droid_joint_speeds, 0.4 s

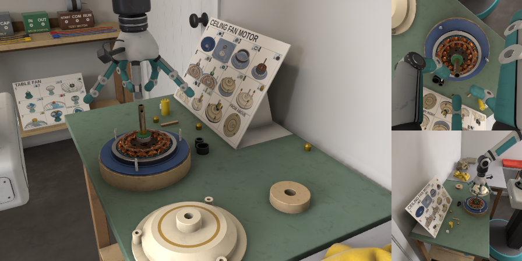R joints -21 3 128 0 48 -50, 426 139 188, 0 0 -100, 34 94 0, 46, tips 0 -30 132, 110 -36 132, 18 25 132, -19 25 132, -112 -36 130. Torso joints 661. Base. Camera 197 -640 511, 38 80 -46, 90 -43 -1

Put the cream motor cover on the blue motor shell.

[0.00, 0.00, 0.00, 0.00, 0.00, 0.00, 0.60, 0.000, -0.039, 0.026, -0.022, 0.007, 0.019, 0.024, 0.034, 0.026, -0.023, 0.032, 0.027, 0.018, 0.007, 0.014, 0.000, 0.000, 0.000, 0.000]
